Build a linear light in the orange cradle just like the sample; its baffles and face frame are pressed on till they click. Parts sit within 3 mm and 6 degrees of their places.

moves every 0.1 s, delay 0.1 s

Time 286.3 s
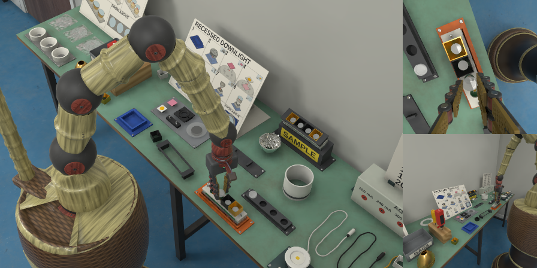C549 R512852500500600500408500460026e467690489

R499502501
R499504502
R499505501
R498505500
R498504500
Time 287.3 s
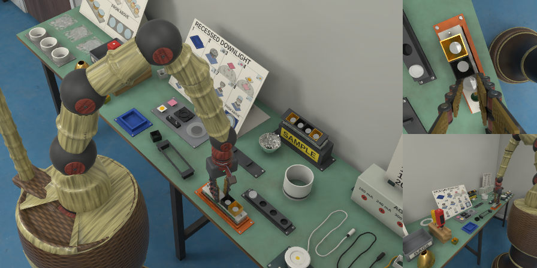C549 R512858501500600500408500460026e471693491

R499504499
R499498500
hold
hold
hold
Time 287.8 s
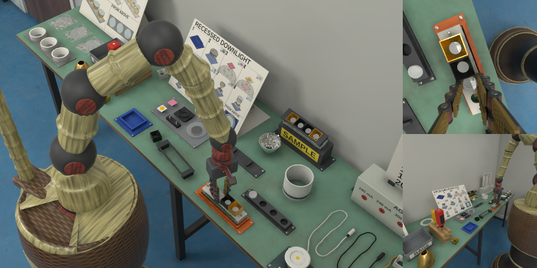C549 R512859501500600500408500460026e471694491

hold
hold
R499498499500500500519
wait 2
R498499500
hold
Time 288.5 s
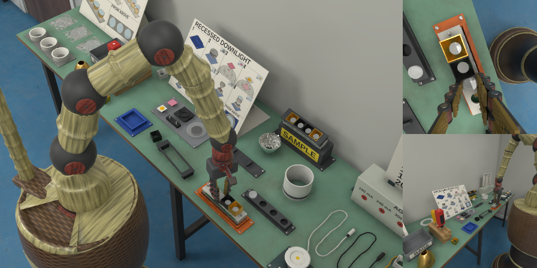C549 R513859501500600500408500460029e471694491

hold
hold
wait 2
R498494501500499499500
R497487502500498499500
R492479508498494499500
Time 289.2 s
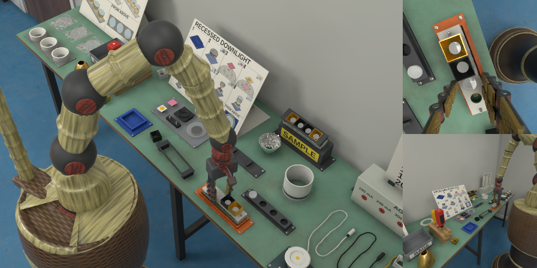C549 R512858501500600500409500460045e471693491

R484474516495490498500
R474479527492483495500
R465489536490476493500
R459497542489472492500
R457499545490471490500
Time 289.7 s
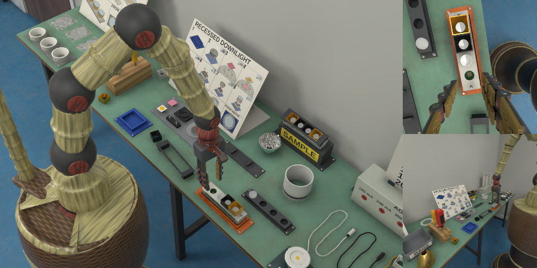C549 R503849512508599490421500439045e456686499

R457498546491470489500
R457498545493470488500
R458499546494470487500
R458500546496470487500
R458499547497469486500
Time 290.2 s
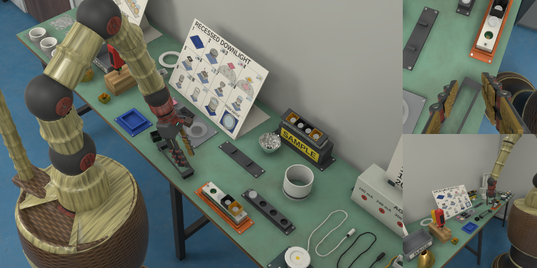C549 R481849536536592485462500407045e431690510

R458499548499469486500
R458499549500469486500
R458501548502469486500
R461505544503471487500
R468513536504476490500
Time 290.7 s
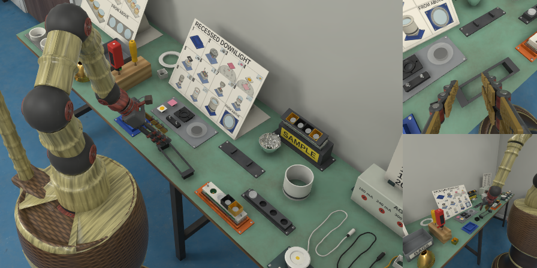C549 R458849562562578509516499401045e411699514

R478517526503483493500
R488516514502490497500
R495511506502495499500
R499505500
Re501503497
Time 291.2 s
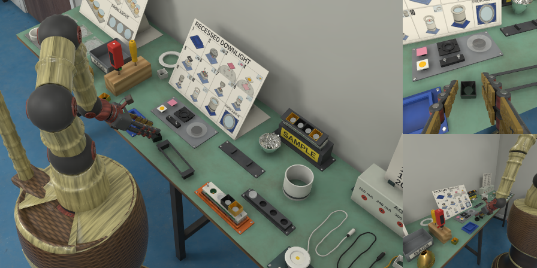C549 R447856575565569530542499409045e404710518

hold
hold
R504498502
R507500504499501500500
R507505504
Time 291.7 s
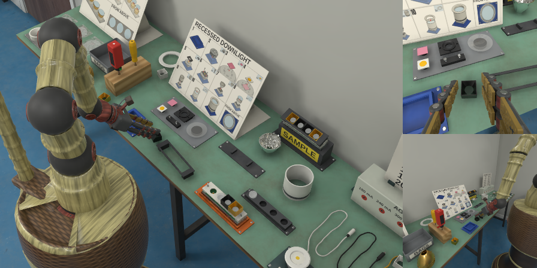C549 R447857575565569531543500409045e405711517

R505511503500501501500
R502516500
R501517499
R500513498e499513515
R500508498e499508514
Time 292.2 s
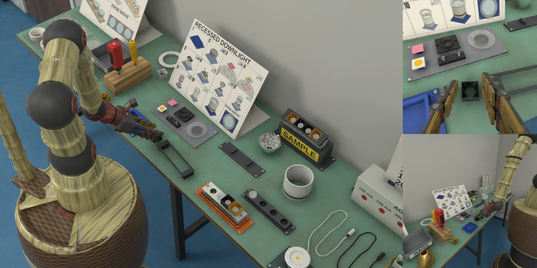C549 R450863577565570529541500409045e406716522

R500503499e499504509
Re500503504
R500498499
hold
hold
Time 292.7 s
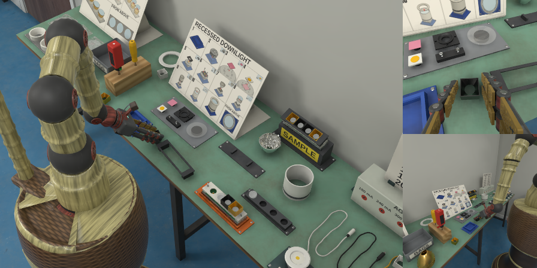C549 R450866577565570529541500409045e406718525

hold
R501498498
R502498498
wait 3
R500499499500500500481
hold
hold
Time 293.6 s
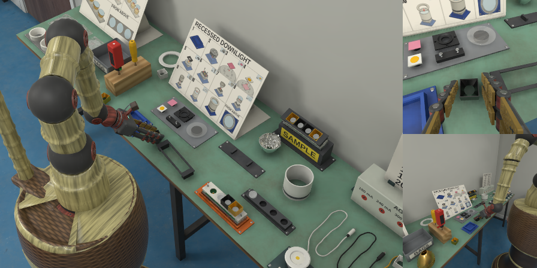C549 R450866576565570529541500409045e406718525

hold
hold
hold
hold
hold
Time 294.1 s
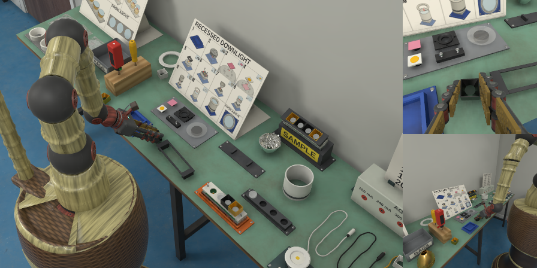C549 R450866576565570529541500409034e406718525

hold
hold
R500495499
R500489499
R502478497500501500500
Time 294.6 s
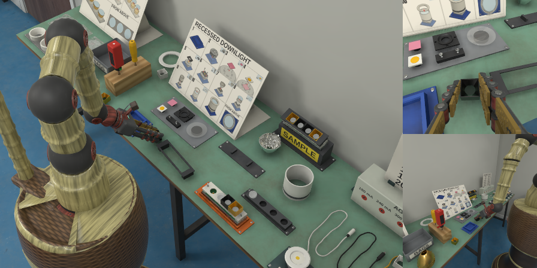C549 R450865577565570529541500409034e406717525

R505465493500503500500
R511457487500506500500
R518457478500510499500
R527466468500516499500
R535478459500521499500
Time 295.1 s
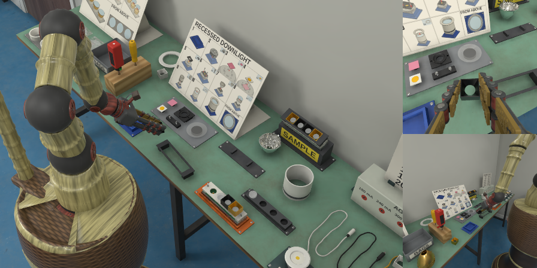C549 R455847570567570523532500405034e408704516

R540489453499524499500
R542495449499525499500
R542498448499525499500
R542498448500526499500
R542498447500526499500
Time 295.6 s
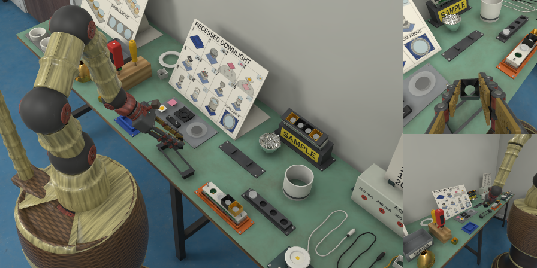C549 R478844544570571491487500401034e418698512

R542498447499526499500
R542499448499525499500
R541499449499525499500
R540499449499525499500
R538498452499524498500
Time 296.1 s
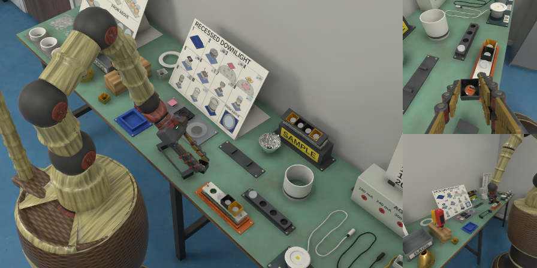C549 R497844520561571464450499414034e430699511

R533502457499521499500
R526507466500516499500
R518510476500511499500
R510510486499506499500
R504507493499503499500
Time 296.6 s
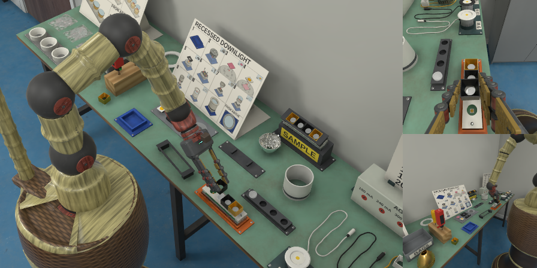C549 R511847503548570448427500432034e445703510

hold
hold
R499499499
hold
hold
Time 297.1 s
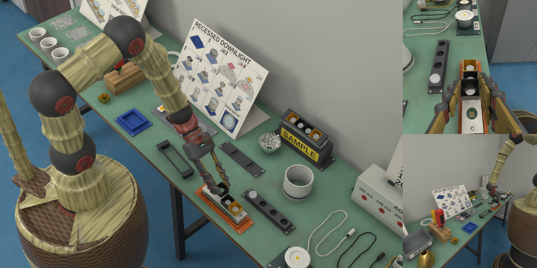C549 R512848502548569446426500433034e447705511

hold
R499500499
R498502499
R498504499
R499505499
R499505499
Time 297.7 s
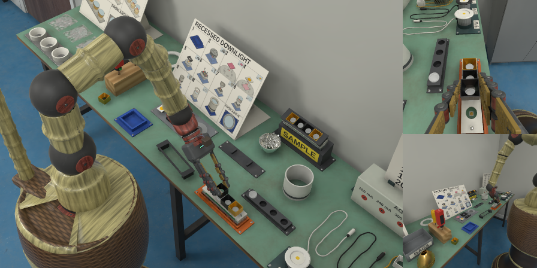C549 R511850502548569446426500433034e447706511

R499505499
R500505499
R500504499e502507502
R500504499
R500504499
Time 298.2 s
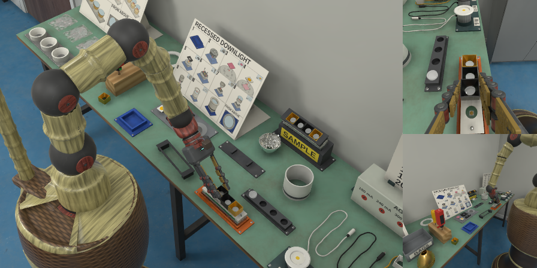C549 R512853502548569446426500433034e449709512

R500504499
R499505499
R499505499
R500505500
R499499499
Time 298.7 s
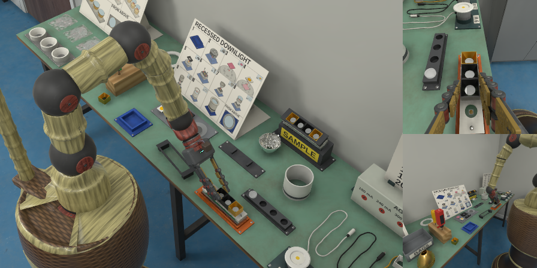C549 R511856502548569446426500433034e450711513

R500498499
hold
R500499499
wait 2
R500502500
R500506500
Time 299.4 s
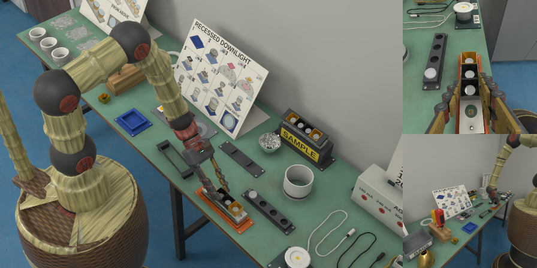C549 R511856502548569446426500433034e450711513

R500509500
R500511499
hold
hold
R500505499
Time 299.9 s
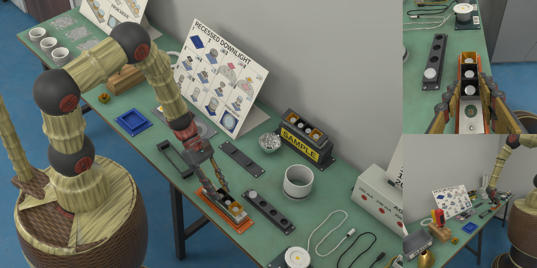C549 R511856502548568445425499433034e450712515

R500500499
hold
R500499499
hold
hold
R500499500501500501512
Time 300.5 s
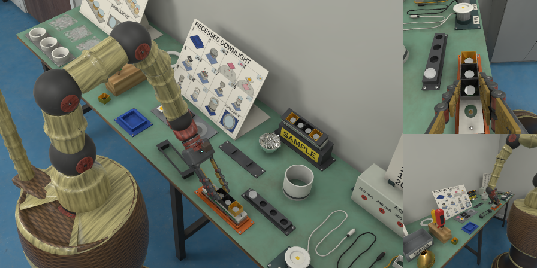C549 R511856502548569446426499433034e450712514

hold
hold
hold
R500499499501500500500
hold
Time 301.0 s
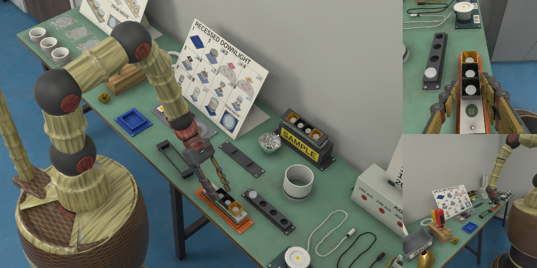C549 R512856502548569446426499433046e450711514

R499495499
R499488499
R502479500501500501500
R505471500503502502500
R511471501507504506500
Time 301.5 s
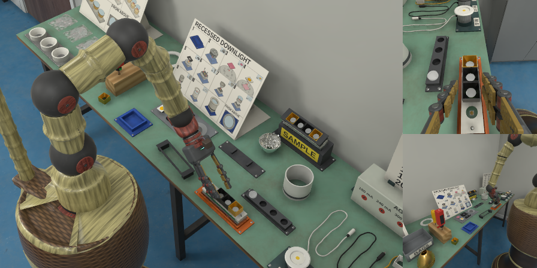C549 R512851502547570447426500433046e448708512

R518481502512506510500
R527492503517509514500
R534498505521511516500
R538502506524512517500
R537506505525511515500
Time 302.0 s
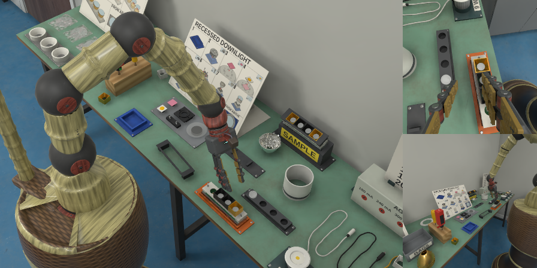C549 R526845505520593467416499446046e459695500

R533513505524510513500
R528522504521509510500
R521530504517507507500
R511533503511504504500
R504529502506502502500
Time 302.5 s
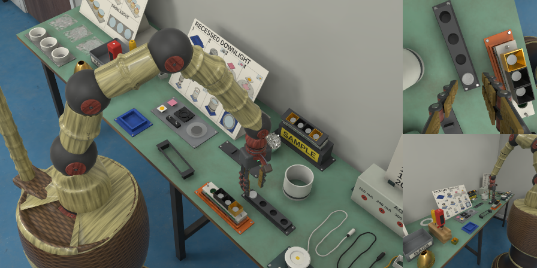C549 R540855506501600497409500458046e476701493

R499521501
R498511500
R498503500
hold
hold
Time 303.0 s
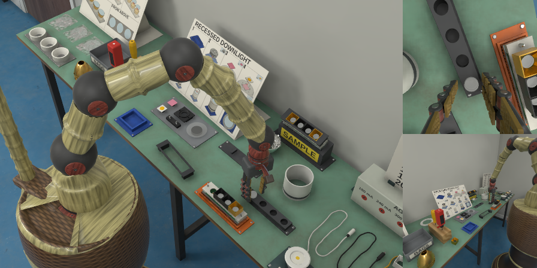C549 R541863507500600500409500459046e482708492

hold
hold
hold
R497499500
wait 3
R499498500500500500477
hold
hold
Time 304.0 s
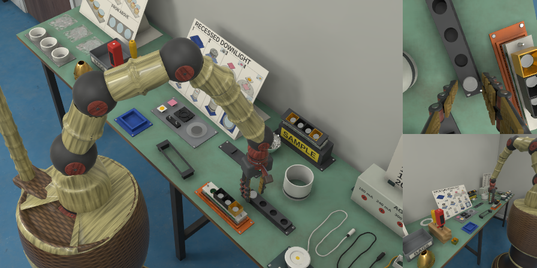C549 R541864507500600500409500459046e482708493

hold
hold
hold
hold
hold
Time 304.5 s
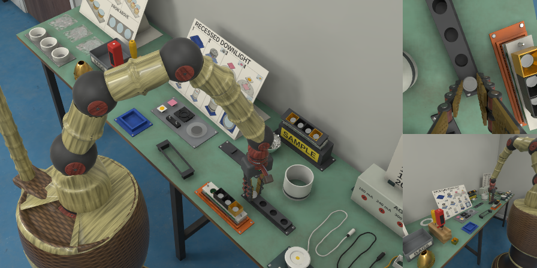C549 R541863507500600500409500459026e482708493

R498496500
R498489500
R498479501
R496466504
R490459510
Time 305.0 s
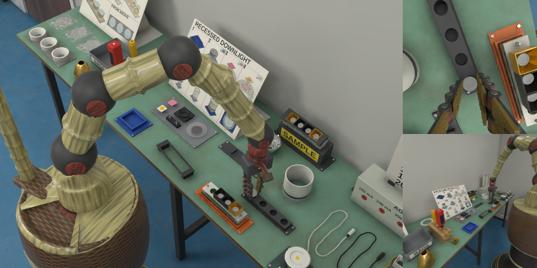C549 R540860507500600500409500459026e480705492

R481461519
R471471526
R462484527
R456494518
R452498500
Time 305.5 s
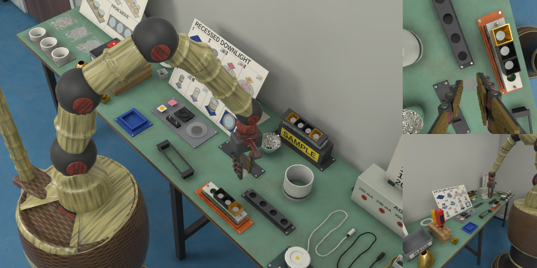C549 R529844517501600500409501459026e466694495

R454498483
R460498473
R470500474
R482502482
R490507490499500501500
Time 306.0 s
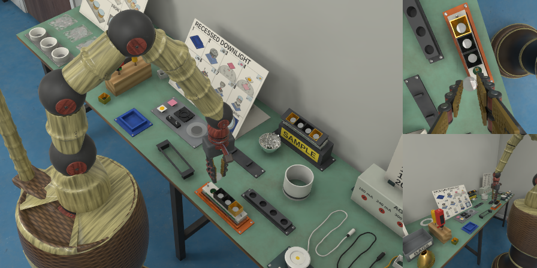C549 R509844510501600501409501459026e455687491

R497514496
R498518499
R498515499
R498509499
hold
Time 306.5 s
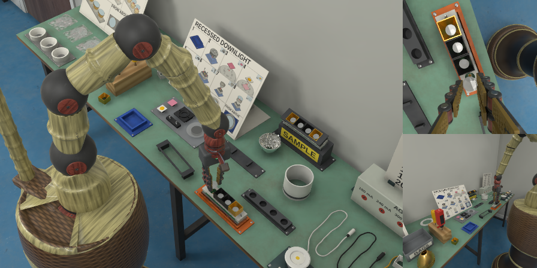C549 R506851508499600500409499459026e459691492

R499499500
hold
hold
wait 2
R499500500
R499503500
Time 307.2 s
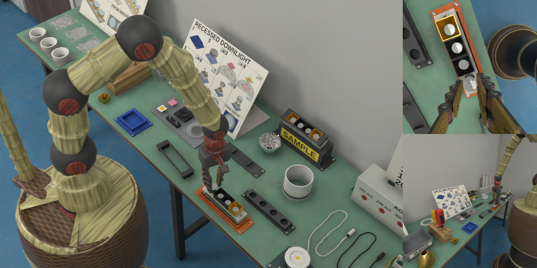C549 R506852508500600500409500459026e459691492

R499505500
R499505500
R498504500
R498504500
R498504499
